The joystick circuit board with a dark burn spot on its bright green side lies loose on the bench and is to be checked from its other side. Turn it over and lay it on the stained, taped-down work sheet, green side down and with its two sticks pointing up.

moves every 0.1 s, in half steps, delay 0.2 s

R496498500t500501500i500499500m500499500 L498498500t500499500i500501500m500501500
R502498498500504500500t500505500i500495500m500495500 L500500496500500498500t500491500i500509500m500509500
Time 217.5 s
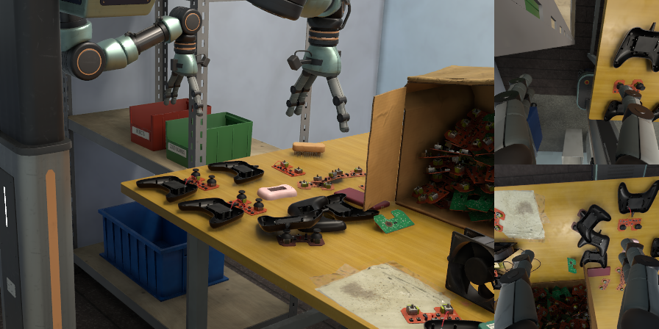C518 R541594609500600500439500580126t500425646i512574647m488574647e513522535 L464623745500600500561500420126t500575645i512426647m488426647e402585699

R508496499502512498500 L505502492498500496500t500488500i500512500m500512500
R522496498502526496500t500503500i500499500m500499500 L513504483495502492500t500489500i500511500m500511500
R538496495504544494500t500504501i500497501m500497501 L522508472493504485500t500492500i500511500m500511500
R557498494507560492500t500501500i500501500m500501500 L533510458491506479500t500493500i500511500m500511500
R571496491509574491500t500504501i500496501m500496501 L546510447488506471500t500494500i500511500m500511500
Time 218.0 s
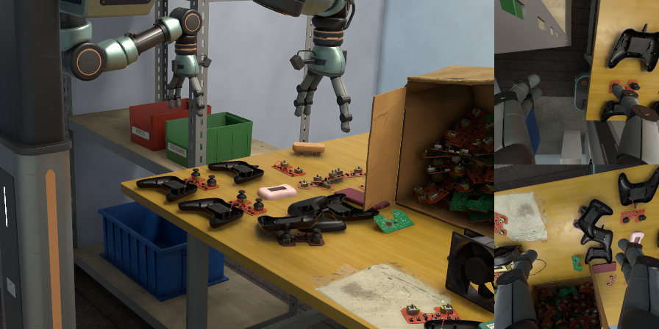C518 R546593608502600502454499589122t500430646i512570647m488570647e514521535 L467625742505600497559494420105t500562646i512440647m488440647e402585697

R575498491511584493500t500508502i500493501m500493501 L556508444486506467500t500494500i500511500m500511500
R577496490511588493500t500510503i500491502m500491502 L562506444484508465500t500494500i500511500m500511500
R571498489512586495500t500497499i500503499m500503499 L566502449484508465500t500493500i500511500m500511500
R567500489512586495500i500505498m500505498 L568500453483508463500t500492500i500511500m500511500
R563502487514586497500 L567496455483508461500t500491500i500512500m500512500
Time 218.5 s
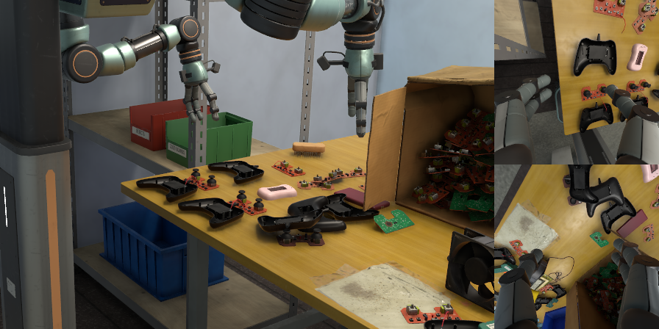C518 R565593606510599506524492597107t500439648i512563649m488563649e513532538 L483626728532594484549470418079t500552646i512457647m488457647e402585689

R559504488514586499500 L567494457485508461500t500491500i500512500m500512500
R555504486514586501500 L569490459485508463500t500491500i500512500m500512500
R553508488516586501500 L571484463483508463500t500491500i500513500m500513500
R549510489516586503500 L572476473483508463500t500489500i500512500m500512500
R545512491516586505500 L574470477485508463500t500488500i500506500m500506500
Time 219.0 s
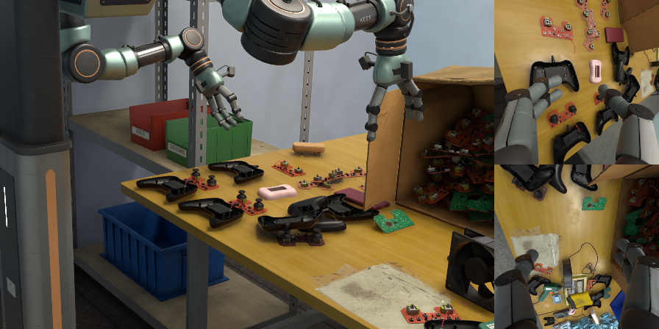C518 R583595602516598509588482544120t500431646i512568646m488568646e513542544 L504624716561572467527443423045t500538646i512476647m488476647e405585687

R538514495516586507500 L573466483485508463500t500487499i500505499m500505499
R536516495515586509500 L573462487485508463500t500487499
R532518498515586511500 L571458491484508465500t500497499i500504499m500504499
R530520502515586511500 L569456495484508467500t500495498i500507498m500507498
R525522508515586513500 L562458500486506469500t500499500i500501500m500501500
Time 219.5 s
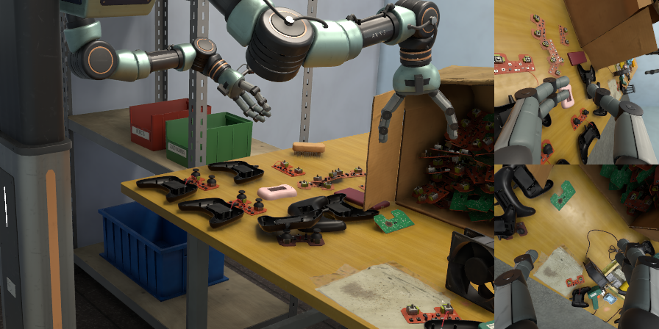C518 R593600601514598511594490467120t500431646i512568646m488568646e516550554 L524614711576545454500428431023t500523645i512483646m488483646e413583692

R519524511515584515500 L548464505490504475500t500493498i500502499m500502499
R515524517513582517500 L534472504493504483500t500499501i500496501m500497501
R513526521513584519500 L520480503495502490500t500499500i500499500m500499500
R508526529511584521500 L510488503496500494500t500496499i500503499m500503499
R504528532510584523500 Lt500500501i500500501m500499500
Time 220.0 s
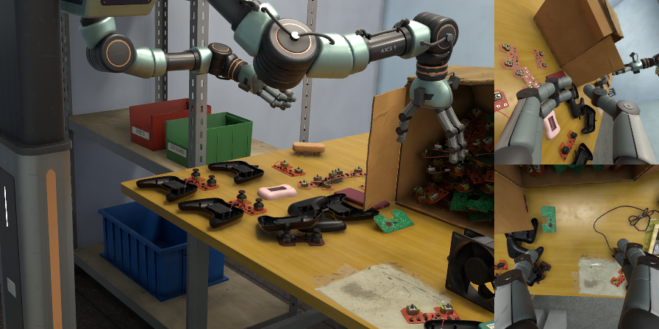C518 R598607604509599514553507415120t500431646i512568646m488568646e519555566 L534607712581529448486424436019t500520645i512484646m488484646e421580698

R499526540508582525500 L498496500500500498500t500497500i500502500m500502500
R497528546506584527500 Lt500502501i500497501m500496501
R492526554504582526500 Lm500497501
R488524559502582528500
R481522565500582532500
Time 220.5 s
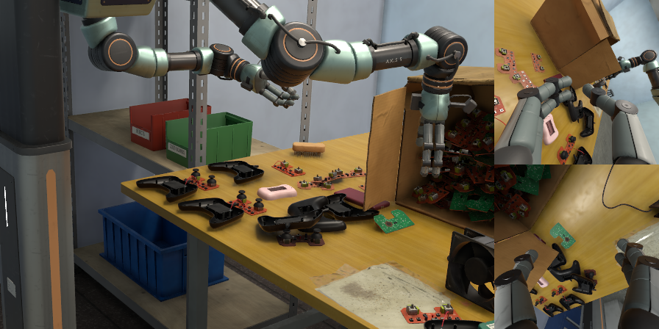C518 R598615617497598518471517406120t500431646i512568646m488568646e523557581 L535606712581527448485424437019t500519645i512483646m488483646e422580699

R477520567496576532500
R477520565496564530500
R478520557496550524500 L496498500
R483516539497532516500
R486514525499516510500
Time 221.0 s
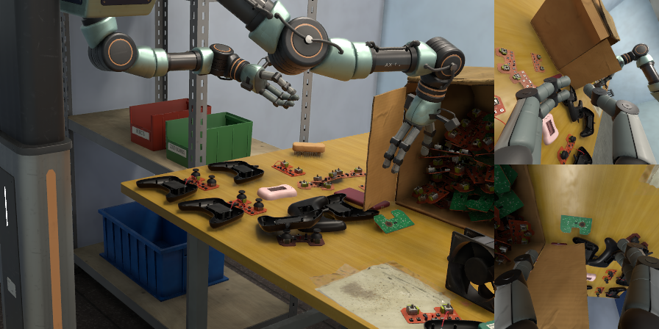C518 R594621631484596521425502434120t500431646i512568646m488568646e527555597 L535606712581527448485424437020t500519645i512483646m488482646e421580699

R491508511
hold
hold
hold
hold
hold
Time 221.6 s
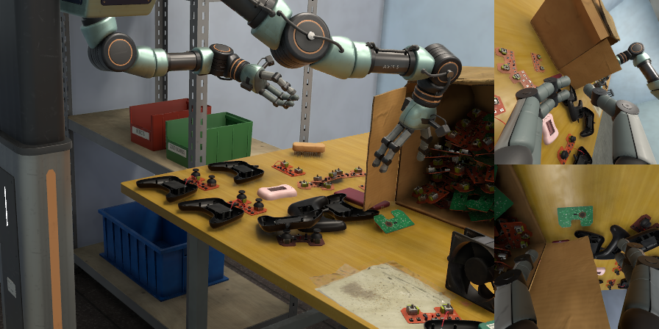C518 R592623635481596522420498440120t500431646i512568646m488568646e528554600 L535606712581527448485424437020t500519645i512483646m488482646e421580698

R494494500 L496496502
hold
L494496500
R496496500
hold
R496496500
R496500500 L498502500
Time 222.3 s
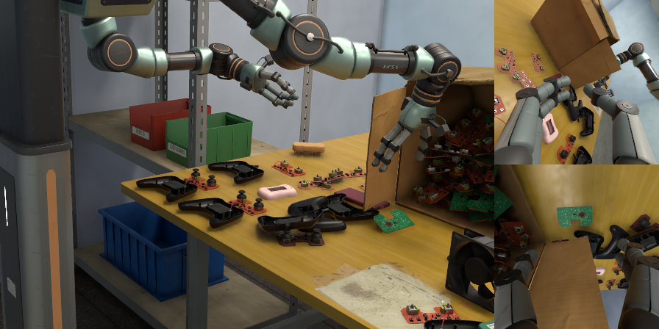C518 R592623635481596522420498440120t500431646i512568646m488568646e527555600 L534606712581527448485424437020t500519645i512483646m488482646e421580698

R496510500e504510504 L498512500e504512504
R496524500e504526504 L498526500e504528504
R496540500e504538506 L498540502e504540504
R498550500e503538508 L498550502e504542506
R498548502e503536508 L498550500e504540506
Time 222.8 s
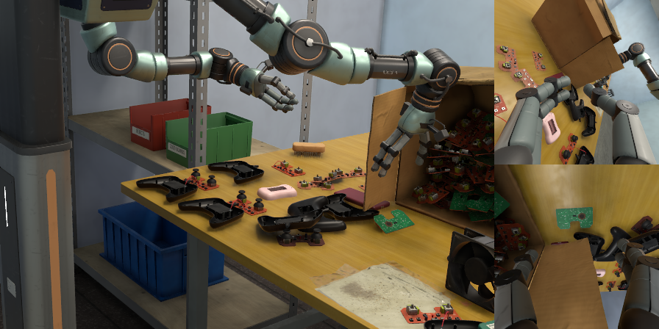C518 R592628635481596522420498440120t500431646i512568646m488568646e527559600 L535612712581527448485424437020t500519645i512483646m488482646e421585699

R496544502e504538506 L496546500e504540504
R496536500e502540504 L496536500e502540502
R496534498e502540502 L496536500e502542502
R496538498e504538504 L496540500e504542504
R496540500e504538504 L498540500e504540504
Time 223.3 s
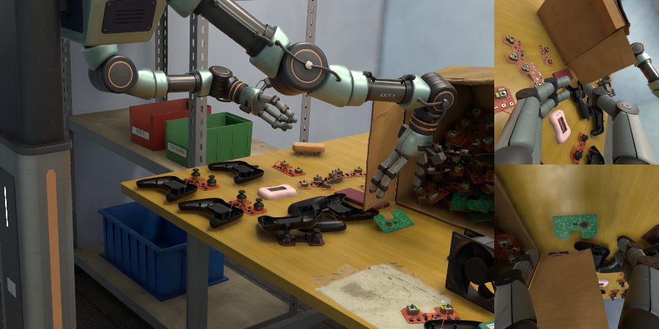C518 R592641635481596522420498440120t500431646i512568646m488568646e527570600 L534625712581527448485424437020t500519645i512483646m488482646e421595699

R498538502e504538504 L498538502e504540504
R498536502e502538504 L498538502e504540502
R496538500e502540504 L496540500e504542502
R496530500e502540500 L496532500e502542502
R496518500e500534498 L498518500e502534500
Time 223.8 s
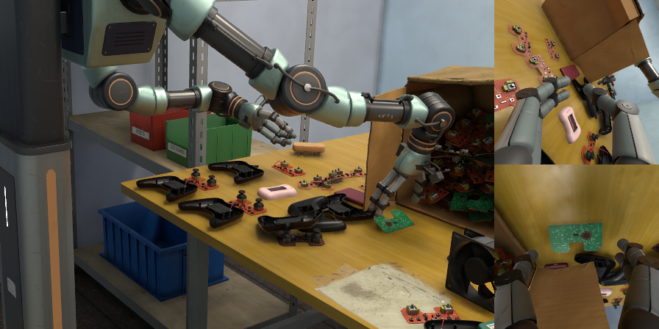C518 R592652635481596522420498440120t500431646i512568646m488568646e527581600 L534636712581527448485424437020t500519645i512483646m488482646e421606699

Re502516500 L498504500e504516502
hold
hold
hold
hold
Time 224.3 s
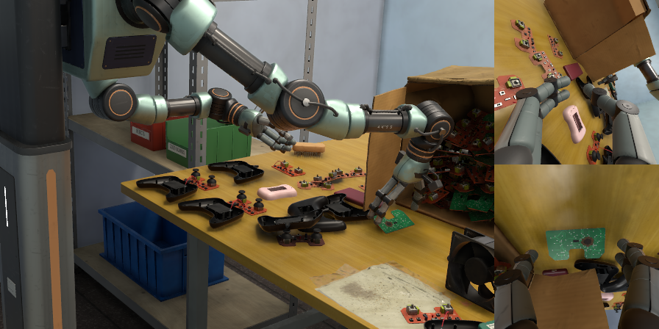C518 R592654635481596522420498440120t500431646i512568646m488568646e527586600 L534637712581527448485424437020t500519645i512483646m488482646e421611698

R496500500t500502500i500499500m500499500
R496504502t500505501i500496501m500496501
R494508504t500502500i500499500m500499500
R494508504t500504501i500496501m500496501
R494508504t500501499i500497500m500497500
R494508504t500502500
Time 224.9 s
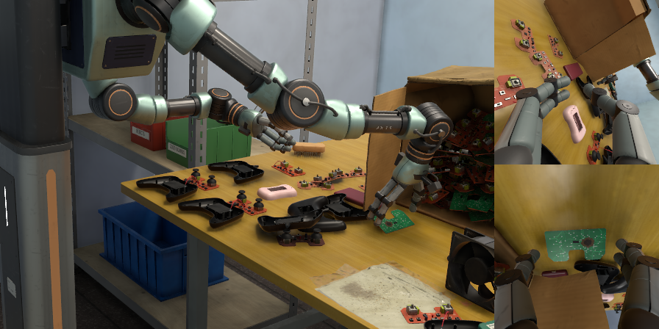C518 R592655635481596522420498440114t500434646i512566647m488566647e527586600 L534637712581527448485424437020t500519645i512483646m488482646e421611698

R494508504t500500499
R494508502t500502500i500498500m500498500
R494508502t500499500i500501500m500501500
R494506504t500499500i500501500m500501500
R494508504500500500500
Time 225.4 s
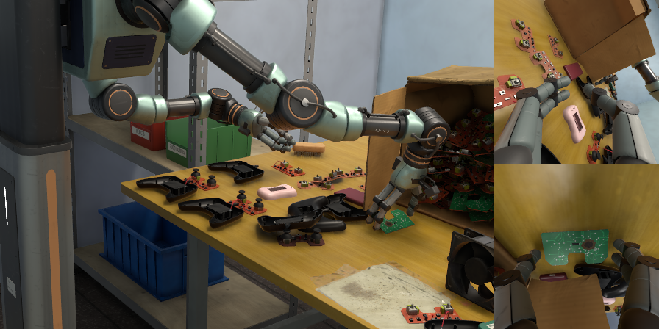C518 R591658636481596522420498440108t500437646i512562647m488562647e527586601 L534637712581527448485424437020t500519645i512483646m488482646e421611698

R494508504
R496508504
R496496500
hold
hold
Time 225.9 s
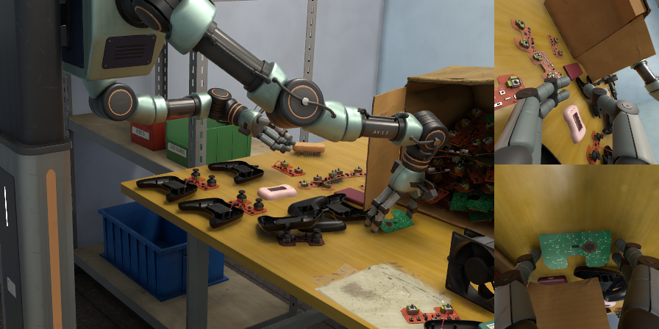C518 R590660637481596522421498439111t500436646i512564647m488563647e527585602 L534637712581527448485424437020t500519645i512483646m488482646e421611698

hold
hold
hold
R498494500
Rt500504500i500496500m500497500
R498494500t500505500m500496500
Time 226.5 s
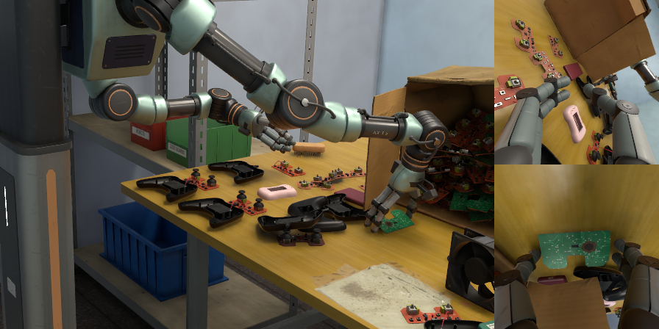C518 R591659636481596522420498440111t500436646i512564647m488563647e527586602 L534637712581527448485424437020t500519645i512483646m488482646e421611698

Ri500496500
Rt500503500i500496500m500496500
Ri500496500m500496500
Ri500496500m500496500
Rt500502500i500495500m500496500
Rt500503500i500495500m500496500
Rt500499500i500499500m500496500
Rt500499500m500501500
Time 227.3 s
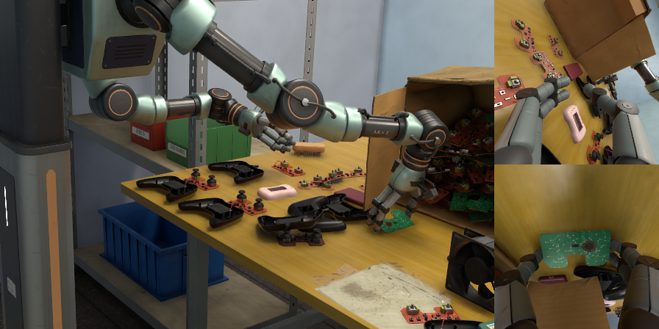C518 R591659636481596522420498440096t500441646i512555647m488555647e527586602 L534637712581527448485424437020t500519645i512483646m488482646e421611698

Rt500504500i500497500m500498500
Rt500510501i500493501m500495501
Rt500512501i500491501m500492501
Rt500510501
Rt500511500i500490500m500491500
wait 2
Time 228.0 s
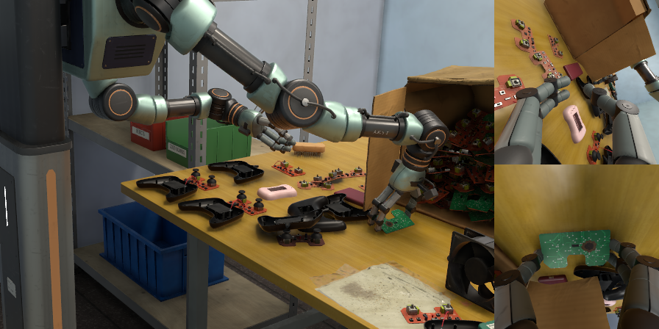C518 R591659636481596522420498440094t500443646i512554647m488553647e527586602 L534637712581527448485424437020t500519645i512483646m488482646e421611698

R498496500t500511501
R498488500e504486504 L498488500e502490502
R496472500e504472504 L498474500e502476502
R496456500e502458502 L498458500e502460502
R496444500e502454500 L496446500e502454502
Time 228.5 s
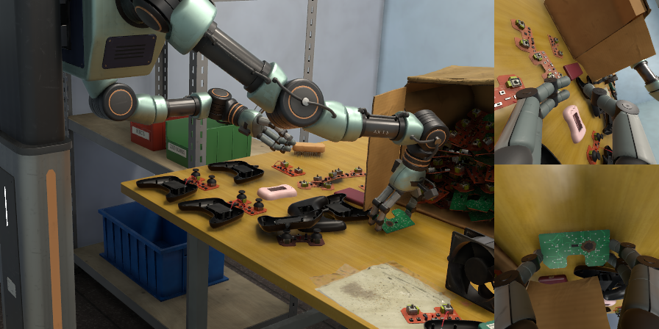C518 R591658636481596522420498440093t500443645i512554646m488552647e527584602 L535636712581527448485424437020t500519645i512483646m488482646e421609698

R496442500e502452500 L496442500e502454500
R496446500e502452502 L496448500e502454502
R496452500m500495501e504452504 L498454500e502454502
R496452500e504452504 L498454500e502454502
R496452500e504450504 L498454500e502454502
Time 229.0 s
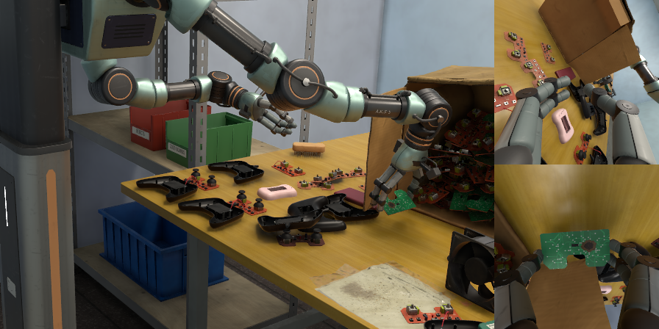C518 R591645636481596522420498440092t500443646i512554646m488551647e527573601 L534623712581527448485424437020t500519645i512483646m488482646e421597698

R496456500e504450506 L496458500e502454504
R496466500e505448510 L496468500e504456506
L498484502
L498494502
hold
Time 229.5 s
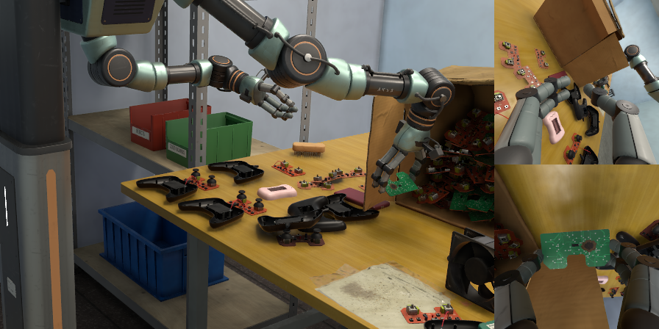C518 R591635636481596522420498439093t500443646i512554646m488552647e527562602 L534613712581527448485424437020t500519645i512483646m488482646e421587698

hold
hold
R493494489500496498500
R487492479500488494500 L496498500
R479490460503478486500 L498500500
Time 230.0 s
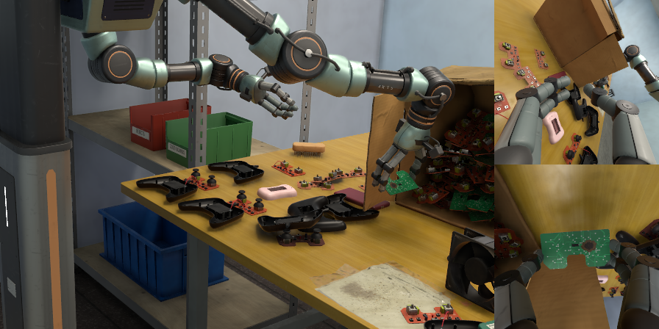C518 R591635636481596522421498439093t500443646i512554646m488552647e526563601 L534613712581527448485424437020t500519645i512483646m488482646e421587698

R468488444504466478500
R457486433506456474500 L498500500
R449484430506450470500 L496502500
R442482438506442466500 L496504500
R433482449507436462500 L498506502
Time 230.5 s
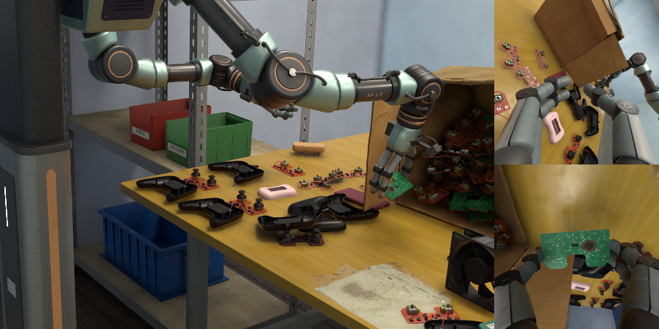C518 R583633622493598521445514418093t500443646i512554646m488552647e514573577 L535614712581527448485424437020t500519645i512483646m488482646e421587699

R430484471507434460500 L498508502
R426484491507432460500 L498510502
R427486515507432460500 L498510502
R429488535509434463500 L498510502
R434492553509434463500 L498510502
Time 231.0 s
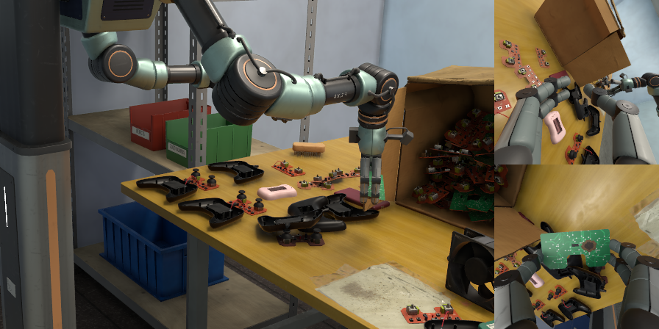C518 R568630615511596527501527404093t500443646i512554646m488552647e499565546 L535617712581527448485424437020t500519645i512483646m488482646e422587700

R437492568507432462500 L498510502
R444494582507432460500 L498510500500502500500
R451496593509434461500 L498510500
R458498605509432461500 L498512500
R466500608507432460500 L498510502
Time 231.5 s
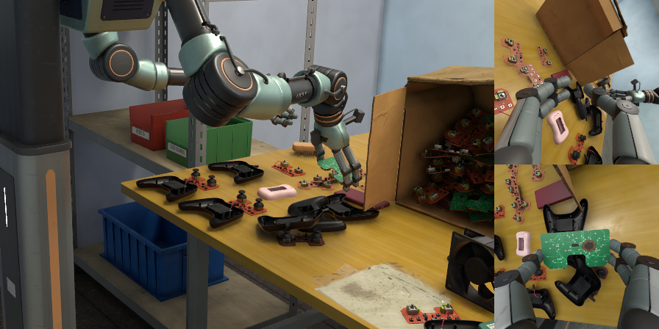C518 R552628632522587543563521425093t500443646i512554646m488552647e486573547 L535620712581527448485424437020t500519645i512483646m488482646e422586701

R474502610507432460500 L498510502
R482502611507432458500 L498510502
R490504610507432458500 L498510500
R496504608507432458500 L498510500
R504504605507432460500 L498508500
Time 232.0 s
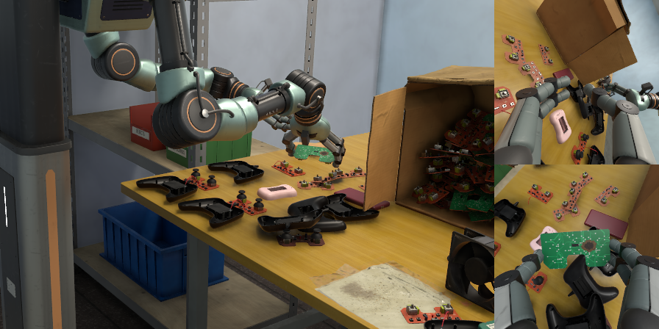C518 R546629660520576562597494476093t500443646i512554646m488552647e475589574 L535623712581527447484424437020t500519645i512483646m488482646e423586702

R513504603509432459500 L498506500
R519504596509432459500 L498506500
R522504588507434460500 L500504500
R523502576507440464500 L498504498
R522502562504450468500 L498502498
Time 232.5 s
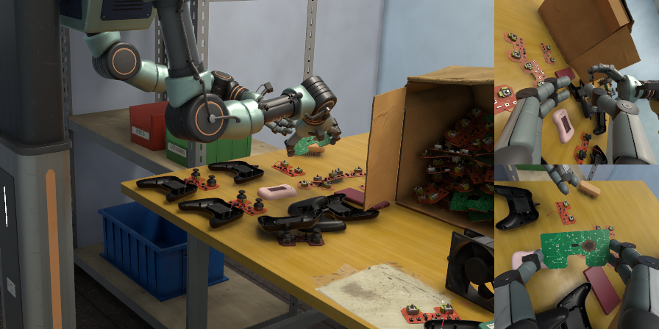C518 R548630687503566575586460532093t500443646i512554646m488552647e484590598 L535625713581527447485424437020t500519645i512483646m488482646e424585703

R517502543504464476500
R510500527503476484500 L498498500500502498500
R503498512501488492500
hold
hold
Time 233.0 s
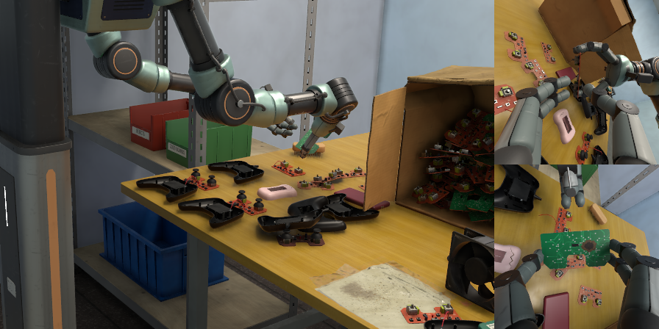C518 R553631700490564576560443556093t500443646i512554646m488552647e493586610 L535626713580527447483424437020t500519645i512483646m488482646e424585703

hold
hold
R500498500
R500500500
hold
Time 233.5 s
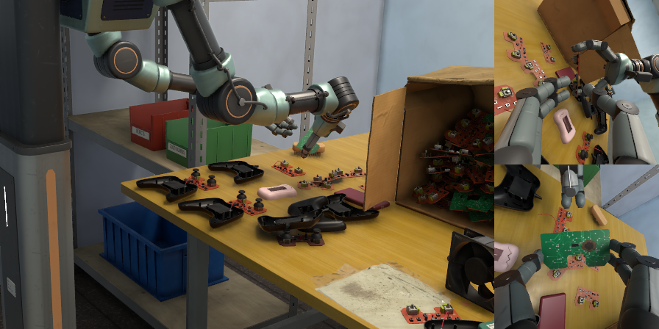C518 R553631700491565576560443556093t500443646i512554646m488552647e493586610 L535626713580527447483424437020t500519645i512483646m488482646e424585703

hold
L511502489
R498496500500500498500 L526508480
L536510473
R498498500500502498500 L536512473t500497500i500503500m500503500
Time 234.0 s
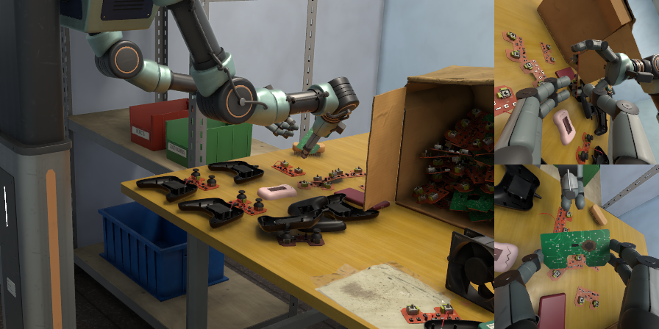C518 R553631700491565576559442556093t500443646i512554646m488552647e493586610 L539628710580527447483424437020t500519645i512483646m488482646e427584703

L534510474t500496500i500504500m500504500
L530508480i500504500m500504500
L519504485t500496500i500504500m500504500
L513502489t500496500i500504500m500504500
Lt500496500i500504500m500504500
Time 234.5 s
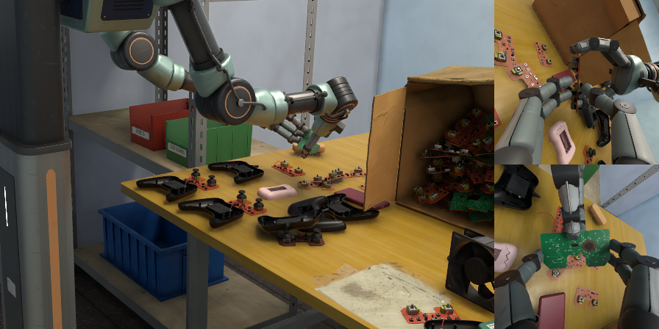C518 R553631700492565576559442556093t500443646i512554646m488552647e493586610 L546630705580526447483424437012t500515645i512487646m488486646e435579704

L500498498500498500500t500496500i500504500m500504500
Lt500496500i500504500m500505500
Lt500496500i500505500m500505500
Ri500489501m500496500 L496496500t500501500i500505500m500505500
Rt500508501i500492501m500497500 Lt500498499i500502499m500502499
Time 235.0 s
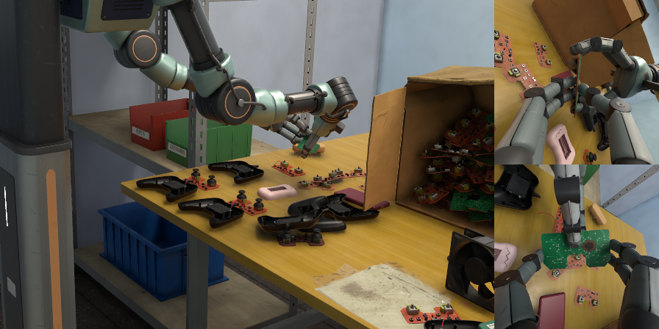C518 R553631700492565576559442556092t500443646i512554646m488551647e493586610 L547631704581527447484424437001t500510646i512492647m488492647e436578704

Rt500503500i500497500m500499500 Lt500491496i500505497m500505497
Rt500499500i500501500m500501500 Lt500485493i500508495m500508495
Rt500498500i500502500m500502500 Lt500485493i500509495m500509495
Rt500497500i500503500m500504500 Li500510495m500510495
Rt500496500i500504500m500505500
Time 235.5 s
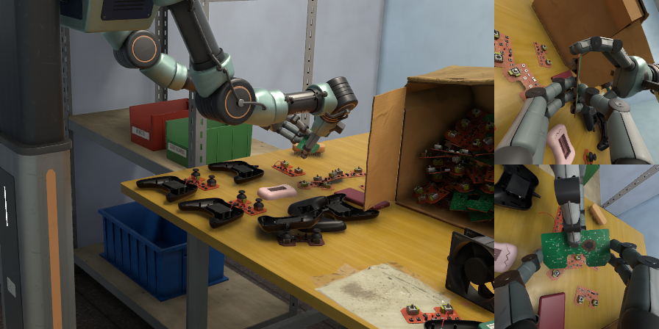C518 R553631700492565576559442556095t500442645i512556646m488552647e493586610 L547630704581527447484424437000t500508645i512493646m488493646e436578704

Rt500496500i500505500m500507500 Lm500511496
hold
Rt500499500
Rm500502499
R498496498t500498500i500503500m500504499
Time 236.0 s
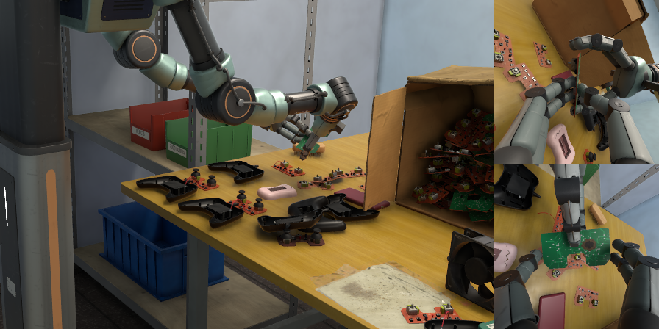C518 R553631700492565576559442556106t500437646i512561646m488560647e493586610 L547630705581527447484424437000t500508645i512493646m488493646e436578704

R497488490t500496500i500505500m500506499
R495476480498502498500m500505500
R494462466491510489500
R491452455483520481500 L498496498504502498500
R489450453480526476500 L496496500517506491500
R489452457481526479500t500506500i500495500m500495500 L496496500534510478500
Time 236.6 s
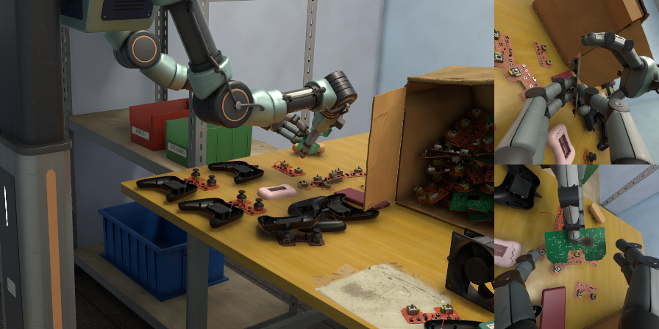C518 R553626695499568573559442556115t500433645i512566646m488566646e487589604 L547631705581527447484424437000t500508645i512493646m488493646e436578704

R492462467485520483500t500510500i500488500m500488500 L496498500557518462500
R496474478491514489500t500504501i500498501m500498501 L498498500576526449500
R499488490494506496500t500505501i500497501m500497501 L500498500586530444500
R498496496498502498500t500499500i500495500m500496500 L500498500593532441500
Rt500501499i500497499m500497499 L498498498595532439500
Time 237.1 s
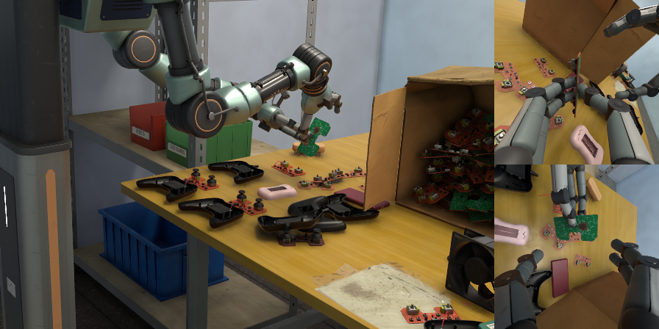C518 R552617686522576562560440553104t500440646i512561647m488561647e478592603 L547630705581527447452477415000t500508645i512493646m488493646e436578704

Rt500501499i500497499m500497499 L496496498597532437500
R498496500t500504500i500498500m500498500 L496498500595532437500
L498498500595532439500
Rt500501500i500497500m500498500 L498498500595532439500
Rt500505500i500494500m500495500 L498496498595532437500
